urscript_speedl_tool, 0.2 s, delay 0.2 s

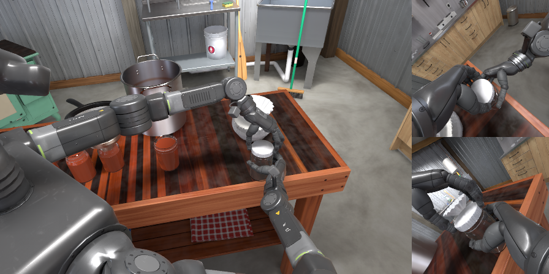R 145 663 676, -51 21 83, 85 -1 52, 67, tips 16 6 124, 22 88 125, 5 89 125, -12 90 122, -27 89 109. L 148 604 665, -3 99 -11, -98 -1 20, 66, tips 16 -7 124, 22 -86 125, 4 -89 125, -13 -83 122, -28 -83 109. Camera 736, -4 64 77, 100 6 0

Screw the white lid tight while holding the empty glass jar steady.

speedl(in_tool([0.000, 0.000, 0.000, 0.00, 0.00, 0.00]), a=5) # right
rq_move(116) # right
set_thumb([0.000, 0.000, 0.000]) # right
set_index([0.000, 0.000, 0.000]) # right
set_middle([0.000, 0.000, 0.000]) # right
set_ring([0.000, 0.000, 0.000]) # right
set_little([0.000, 0.000, 0.000]) # right
speedl(in_tool([0.000, 0.000, 0.000, 0.00, 0.00, 0.00]), a=5) # left
rq_move(50) # left
set_thumb([-0.004, 0.036, -0.005]) # left
set_index([0.000, -0.030, 0.000]) # left
set_middle([0.000, -0.028, 0.000]) # left
set_ring([0.000, -0.028, 0.000]) # left
set_little([0.004, -0.025, 0.000]) # left
